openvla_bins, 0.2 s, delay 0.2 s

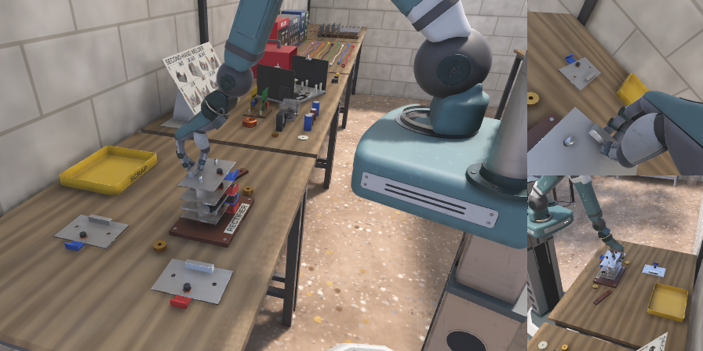R -161 -25 870, 5 86 50, -96 -10 28, 8, tips 16 37 124, 25 61 127, 6 59 124. Base. Camera 552, 2 -87 -49

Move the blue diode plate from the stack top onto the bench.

117 107 124 128 128 128 0 128 128 128 128 128 128 128 128 128 128 128 128
